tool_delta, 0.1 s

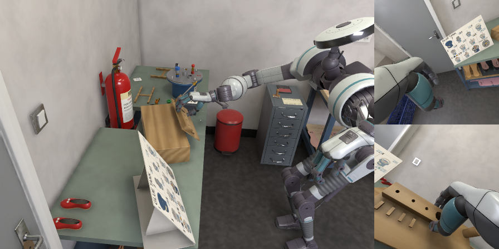R 3 850 1383, -67 73 -13, -72 -68 -15, 41, tips 22 28 153, 30 89 154, 6 90 155. L 448 623 670, 0 100 0, 94 0 33, 40, tips 21 -27 153, 30 -88 155, 6 -88 154. Base. Camera 1006, 2 56 83, 100 -3 0

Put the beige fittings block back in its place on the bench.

R499515501514501501485t504539487i499475493m500485495 L500500500500500500501t500500500i500500500 B500500500
